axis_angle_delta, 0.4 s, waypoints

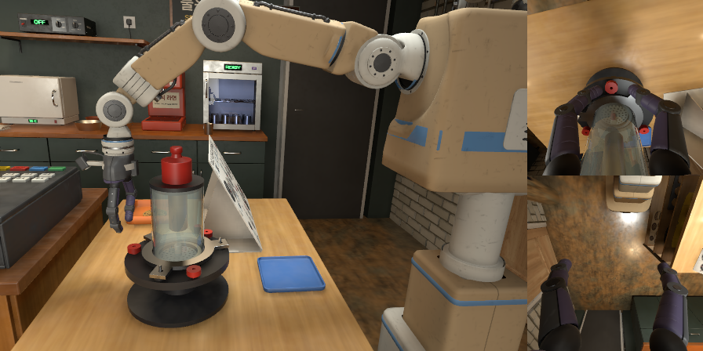R 385 -139 474, 0 0 -100, 0 100 0, 126, tips 0 -74 146, 0 74 147. L 61 774 173, 0 0 -100, 100 -10 0, 38, tips 0 28 146, 0 -27 147. Base. Camera -649 558 480, 96 -11 -27, -10 -99 4

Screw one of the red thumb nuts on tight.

right position: 0.0 0.0 0.0
left position: -1.2 -2.2 -3.7; rotation: -0.05 -0.33 0.94 1.7; gripper: 3.9; thumb: 0.0 0.1 0.0; index: 0.0 0.0 0.0
base: 0.0 0.0 0.0
